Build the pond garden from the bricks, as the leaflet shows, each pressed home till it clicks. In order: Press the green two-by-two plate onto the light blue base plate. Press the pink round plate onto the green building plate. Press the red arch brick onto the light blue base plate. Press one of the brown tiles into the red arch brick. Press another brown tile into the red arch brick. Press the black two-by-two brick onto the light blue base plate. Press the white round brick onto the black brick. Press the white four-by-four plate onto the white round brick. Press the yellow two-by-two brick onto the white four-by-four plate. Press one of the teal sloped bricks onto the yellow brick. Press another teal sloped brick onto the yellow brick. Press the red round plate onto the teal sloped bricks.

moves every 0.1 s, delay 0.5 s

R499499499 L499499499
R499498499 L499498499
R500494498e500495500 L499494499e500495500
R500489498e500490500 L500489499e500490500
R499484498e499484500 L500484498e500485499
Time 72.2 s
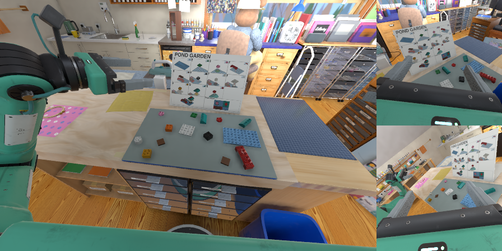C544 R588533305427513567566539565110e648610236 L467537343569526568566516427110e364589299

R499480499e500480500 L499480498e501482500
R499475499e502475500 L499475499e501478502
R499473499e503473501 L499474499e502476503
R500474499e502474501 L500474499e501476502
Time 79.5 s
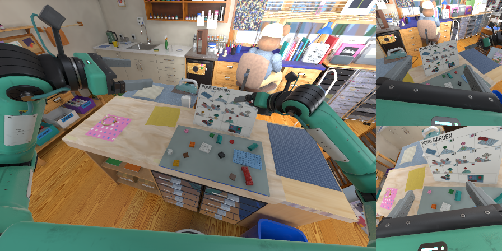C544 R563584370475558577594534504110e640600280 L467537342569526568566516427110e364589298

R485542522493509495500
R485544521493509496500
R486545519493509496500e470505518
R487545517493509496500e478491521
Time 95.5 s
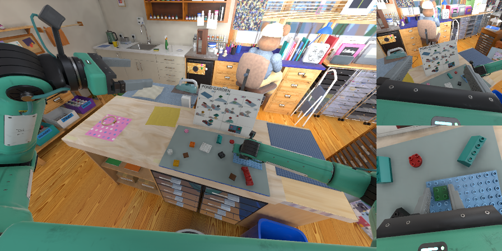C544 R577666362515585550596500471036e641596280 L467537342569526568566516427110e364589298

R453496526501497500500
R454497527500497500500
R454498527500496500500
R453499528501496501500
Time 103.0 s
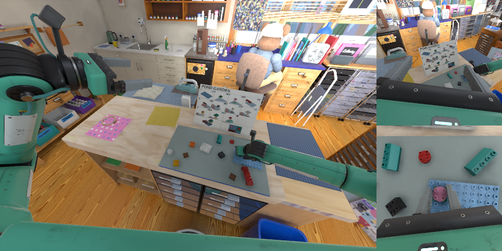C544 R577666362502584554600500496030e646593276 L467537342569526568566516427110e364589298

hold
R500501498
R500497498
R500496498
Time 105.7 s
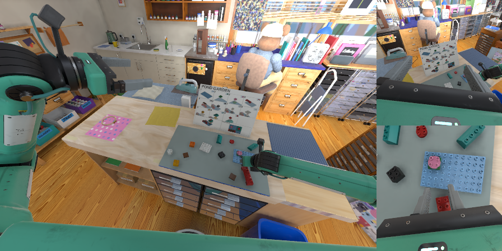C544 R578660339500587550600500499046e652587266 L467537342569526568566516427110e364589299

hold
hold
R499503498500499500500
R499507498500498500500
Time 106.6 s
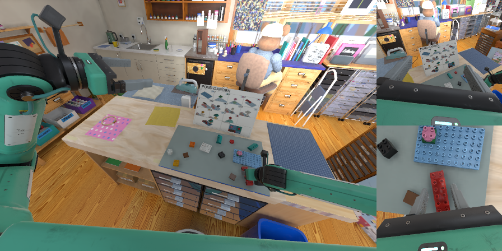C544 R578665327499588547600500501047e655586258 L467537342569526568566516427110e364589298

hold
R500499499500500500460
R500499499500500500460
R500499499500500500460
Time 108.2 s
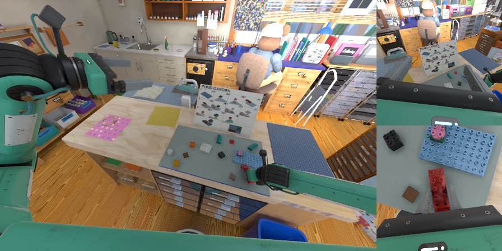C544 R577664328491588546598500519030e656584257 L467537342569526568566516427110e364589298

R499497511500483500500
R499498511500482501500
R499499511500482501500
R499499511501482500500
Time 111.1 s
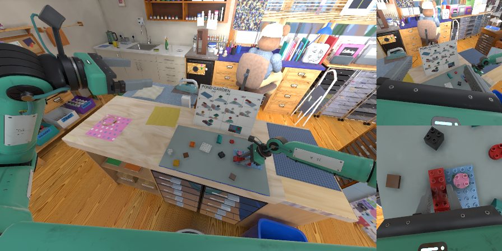C544 R577668348454588515530500595030e652580272 L467537342569526568566516427110e364589299

hold
hold
hold
hold
hold
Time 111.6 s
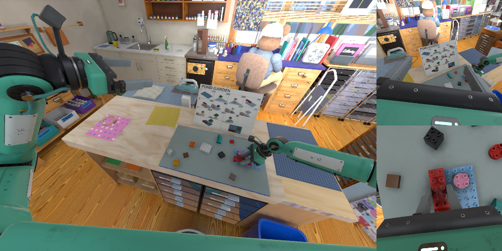C544 R577668347454588514530500595030e652580271 L467537342569526568566516427110e364589298

R499500499
R499501499500500500510
R499501499500500499507
hold
R500499499500500500500
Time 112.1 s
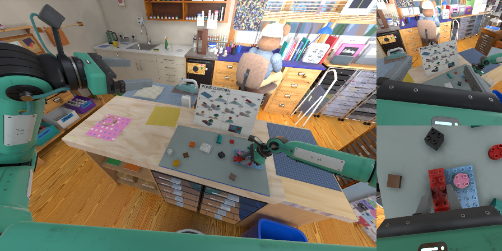C544 R577667347454588514530500595030e652579272 L467537342569526568566516427110e364589298

R500498499
R500492498
R497485499500501500500
R484481502500506500500e498494507
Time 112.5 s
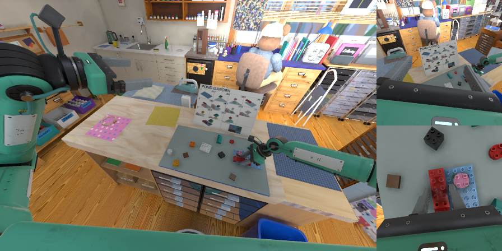C544 R577668347455588514530500595037e652580272 L467537342569526568566516427110e364589298

R469482504500511500500e494495515
R458488506500514500500
R453494507500516500500
R451497507501517500500
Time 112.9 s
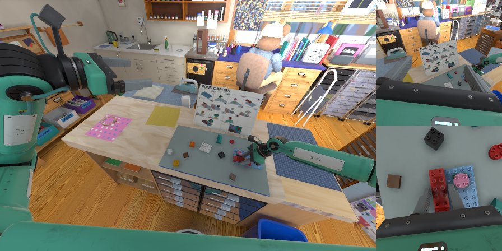C544 R577667347455588514530500595037e652579271 L467537342569526568566516427110e364589298

R450498507501517501510
R451499506501517501500
R452499506500518500500
R452499507500518500500
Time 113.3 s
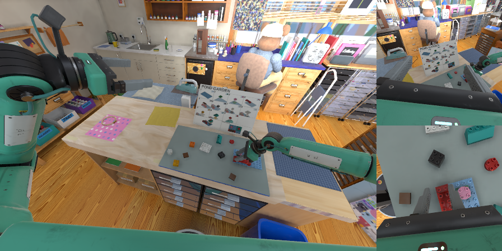C544 R565660349457588520543500590037e650578277 L467537342569526568566516427110e364589298

R451501507501517501500e461523531
R452502506501517501500
R453502506501517500500
R453502506501517500500
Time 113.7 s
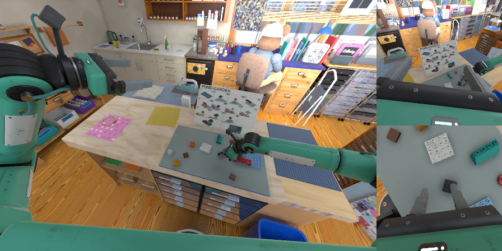C544 R544660352463588531564500577047e641585288 L467537342569526568566516427110e364589298

R453503505501517500500
R456503505501516500500e449517520
R461505504501514500500
R472505503501510500500
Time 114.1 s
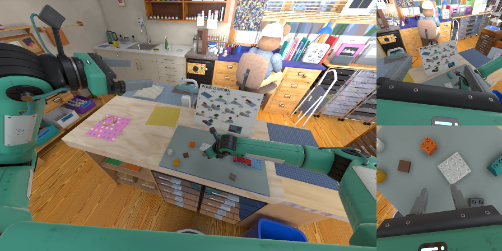C544 R524660356471587539581500558047e625595301 L467537342569526568566516427110e365589298

R484505501500506500500
R494503499500503500500
hold
hold
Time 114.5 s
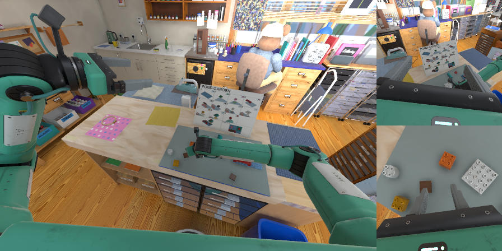C544 R504662358482587546593500536047e603604310 L467537342569526568566516427110e365589298

hold
hold
hold
hold
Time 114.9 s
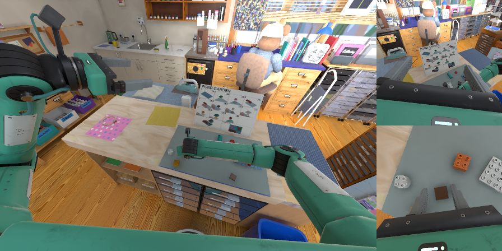C544 R495664360487587548597500526047e593608313 L467537342569526568566516427110e365589298

R502499499
hold
hold
R501499499
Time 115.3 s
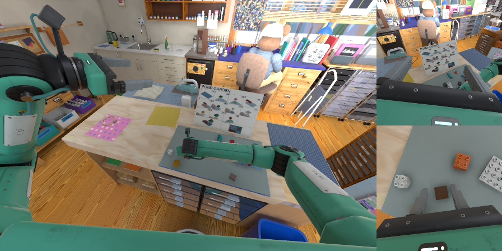C544 R495664360487587548597500526047e592608313 L467537342569526568566516427110e365589298

hold
R501502499
R502508499500499500500
R502512499
R501513499
R500511499
R501507499
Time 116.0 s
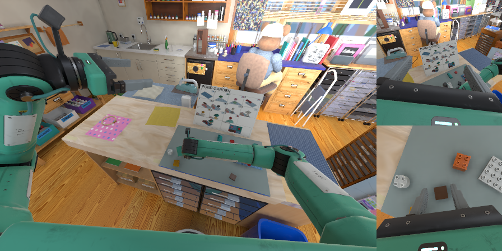C544 R495664360487587548597500526047e593608313 L467537342569526568566516427110e365589298

R501503499
hold
hold
R501499499501500501460
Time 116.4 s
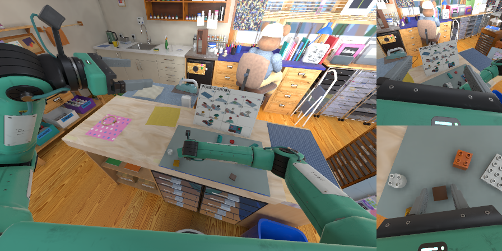C544 R495669360487587548596500527047e592610312 L467537342569526568566516427110e365589298

R501499499501500501460
R501499499500500500465
hold
R501498499500499500500
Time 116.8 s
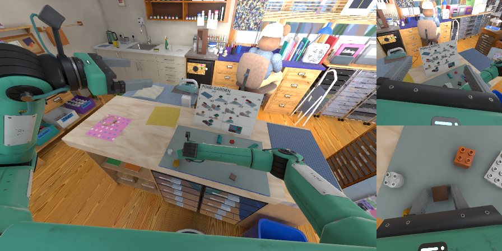C544 R495671360487587548596500527047e592611311 L467537342569526568566516427110e365589298

R503492498500498500500
R507485498500496500500
R521481496500491500500
R536481494500486500500e545477493
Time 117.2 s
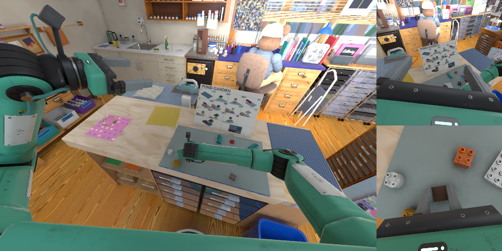C544 R495671360486587548596500527031e592611311 L467537342569526568566516427110e365589298

R547484493500483501500e554473487
R550489492499482501500e555473481
R551492492499481500500e552473477
R551493492500482500500e549472474
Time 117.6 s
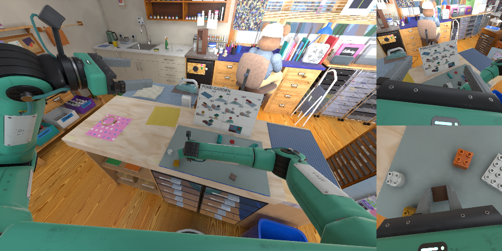C544 R497668359485587548595500530030e595609311 L467537342569526568566516427110e365589298

R551494492500482500500
R552495492500482500500
R552496492499481500500
R552498491499481500500e531474471
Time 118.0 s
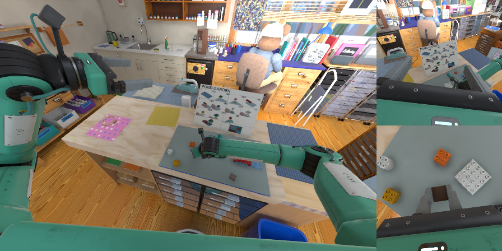C544 R514662357474587543586500551030e616599306 L467537342569526568566516427110e365589298

R552498491500482500500e527477471
R551500491500482500500e523481472
R548501491500482500500
R543502492500484500500
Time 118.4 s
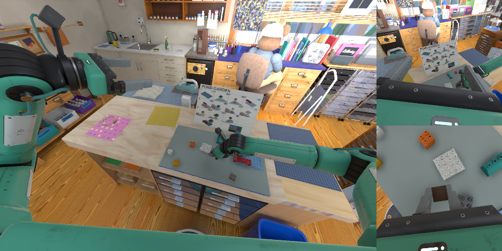C544 R536659354464587535569500573030e636588294 L467537342569526568566516427110e364589298

R530503494500488500500
R518503496500492500500
R508502497
hold
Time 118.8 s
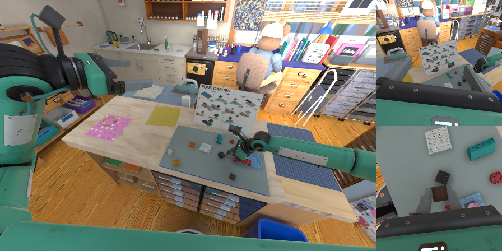C544 R558659351456587523547500588030e648578281 L466537342569526568566516427110e364589298

hold
hold
hold
hold
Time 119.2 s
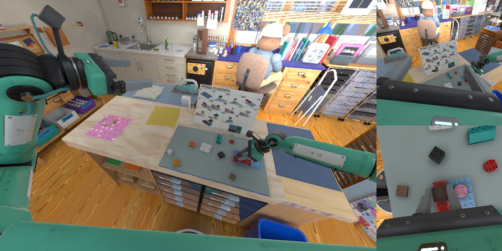C544 R572660349452587515530500595030e652576274 L466537342569526568566516427110e364589298

R499500499
R498500499
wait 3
R499503500
R499506500
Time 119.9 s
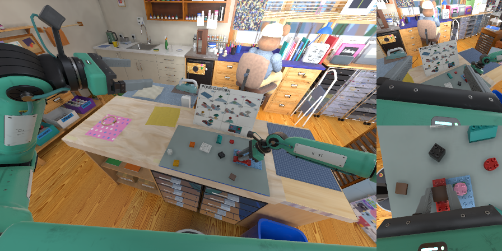C544 R572661349452587515530500596030e652576273 L467537342569526568566516427110e364589298

R499507500
R500505499
R500505499
R500505499
R500506499
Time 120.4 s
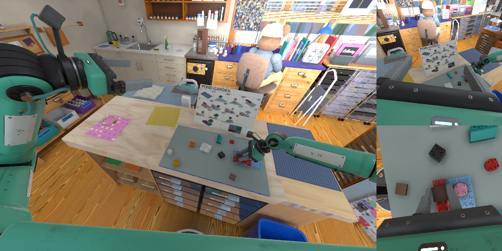C544 R572662349452587515530500596030e652577274 L467537342569526568566516427110e364589298

R500508499
R500507499
R500505498
R500501498
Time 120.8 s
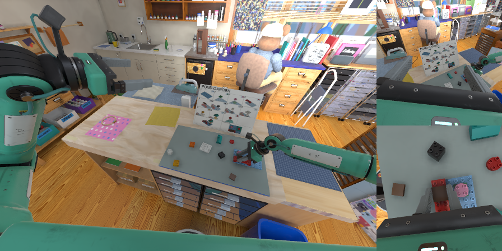C544 R572664349452587515530500596030e651578274 L467537342569526568566516427110e364589298

R500497498
R500496498
hold
hold
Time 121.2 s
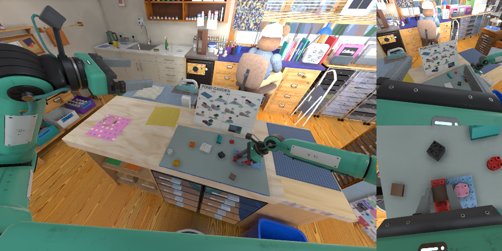C544 R572665350452587515530500595030e651578275 L467537342569526568566516427110e365589299

R499498499
hold
hold
hold
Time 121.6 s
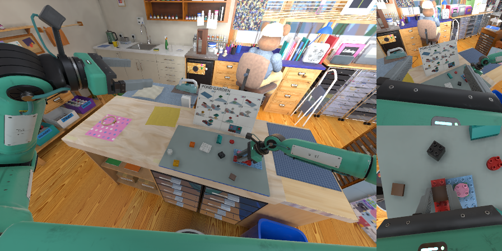C544 R572664349452587515530500596030e651578274 L467537342569526568566516427110e364589298

hold
R500500499
R500501499500500500510
R500501499500500500506
hold
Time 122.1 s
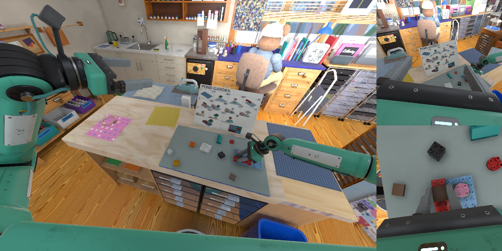C544 R572664349452587515530500596030e651578274 L467537342569526568566516427110e364589298

hold
R499498499
R499492499
R498486496500501500500
R492485485500506499500
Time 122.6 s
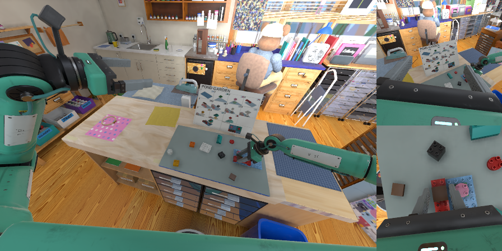C544 R572665349452587515530500596039e651578274 L467537342569526568566516427110e364589298

R484488473500510499500
R478494465500512499500
R477501462500513499511e503499493
R478507464499512499500e501505496
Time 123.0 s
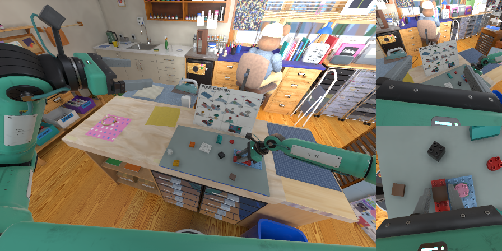C544 R572664349452587515530500596036e651578274 L467537342569526568566516427110e364589298

R481510470499511499500e499511498
R487511478499508499500
R493509488500505500500
R497505495
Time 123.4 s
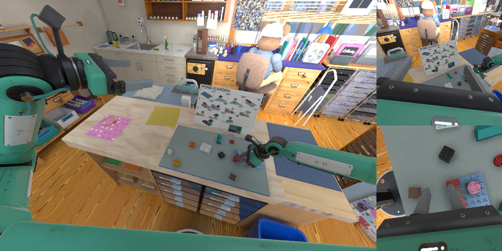C544 R566659339456587520541500591036e654575270 L467537342569526568566516427110e364589298

R498501497500501500500
hold
R500499499
R500500499
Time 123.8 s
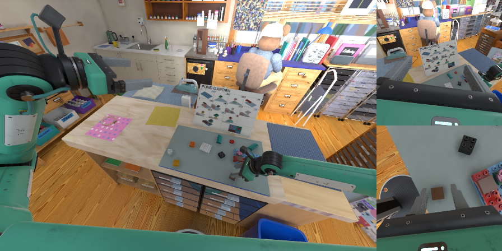C544 R558662327460588526555500584047e654579268 L467537342569526568566516427110e364589298

R500505499500499500500
R500511498500498500500
R500513498
R500513499
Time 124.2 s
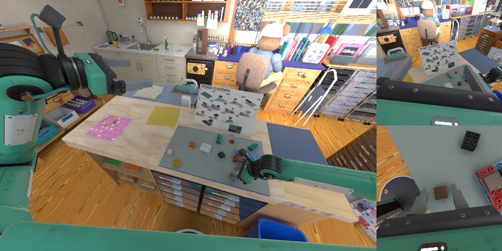C544 R557664326461588527557500582047e654580268 L467537342569526568566516427110e364589298

R500509499
R500505499
R500502499
R500501499
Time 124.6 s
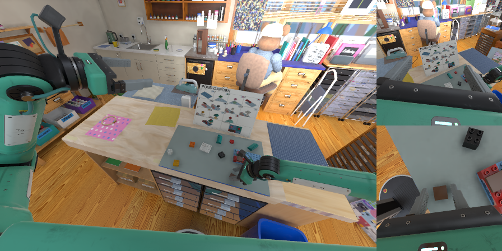C544 R558667325461588526555500583047e653581268 L467537342569526568566516427110e364589298

R500500499500500500460
R500500499500500500460
R500500499500500500460
R500500499500500500490
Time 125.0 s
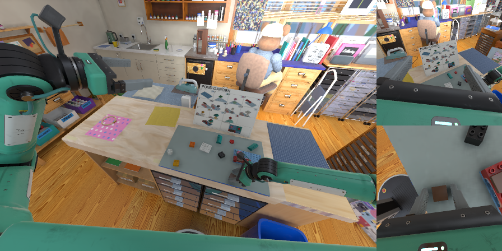C544 R557671325460588526555500583047e652583269 L467537342569526568566516427110e364589298

R500499499500500500490
R500492499500499500490
R503484502500497500500
R512476511500494500500
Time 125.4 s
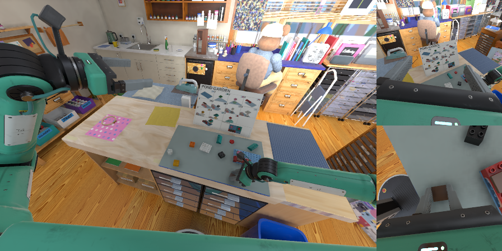C544 R558671325460588526555500583031e652583269 L467537342569526568566516427110e364589298

R522472520500491500500e507474498
R531476527500489500500
R535482531500488500500
R534491531500489500500
R531499528501490500500
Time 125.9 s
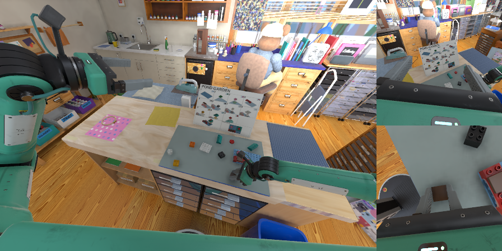C544 R558668326460588525554501584030e653581268 L467537342569526568566516427110e364589298

R521505519501493500500
R511508510500495500500
R503506503
hold
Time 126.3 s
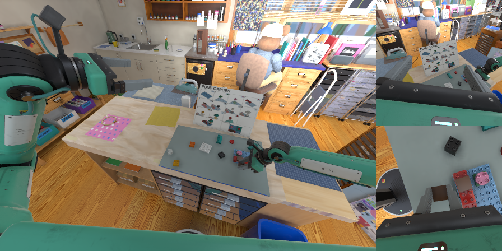C544 R570659337457588519541500591030e655572267 L467537342569526568566516427110e364589298

hold
hold
R500502499
R499505499
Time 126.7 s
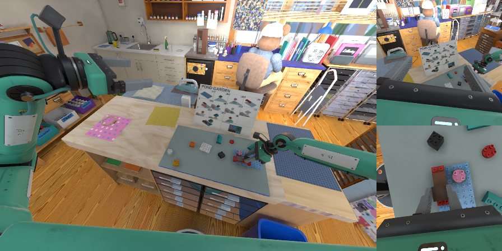C544 R580660346455588514530500595030e654573269 L466537342569526568566516427110e364589298

R499505499
R499503500
R498502500
R498503499
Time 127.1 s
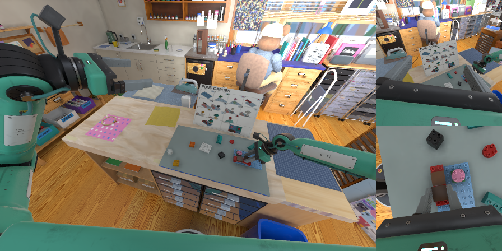C544 R580661346455588514530500596030e654573270 L467537342569526568566516427110e364589298

R499504499
R500505499
R500507499
R500508499
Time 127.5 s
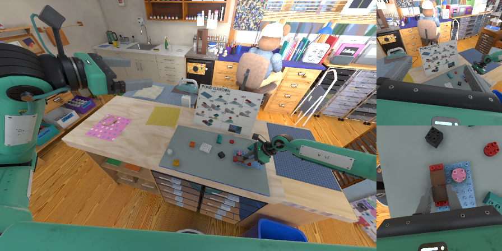C544 R580663346455588514530500596030e654574270 L466537342569526568566516427110e364589298

hold
R500505499
R500501499
R500497499
